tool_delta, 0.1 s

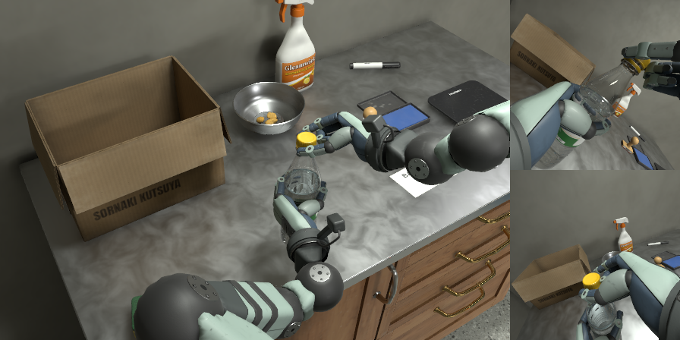R 67 540 630, -91 41 6, 7 0 100, 16, tips 12 19 105, 12 57 106, 5 36 62, -8 34 55. L 80 637 639, 48 0 88, 88 -1 -48, 35, tips 13 -17 103, 17 -68 104, 3 -62 104, -11 -65 102. Camera 806, -1 69 72, 100 2 0

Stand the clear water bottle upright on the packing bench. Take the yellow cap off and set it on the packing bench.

R500499500500500500484t500506499i500499500m500500500r500500500 L500501500500499500485t504465487i500519498m501511496r500507499
